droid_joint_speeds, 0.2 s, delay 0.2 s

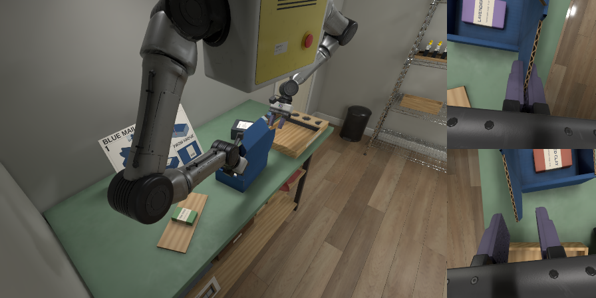R joints 4 75 -79 126 55 -26 -57, 103 -266 204, -12 54 -83, 97 23 0, 34. L joints -25 39 -67 123 -7 -44 -4, 25 53 169, 12 -54 -83, -97 -22 0, 2. Torso joints 766. Base. Camera -437 538 768, 60 -53 -60, -67 -74 -1

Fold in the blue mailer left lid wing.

[0.04, -0.11, -0.08, -0.09, -0.06, 0.01, 0.05, 1.00, 0.00, 0.00, 0.00, 0.01, 0.00, -0.01, 0.00, 1.00, -0.002, 0.000, 0.000, 0.00]
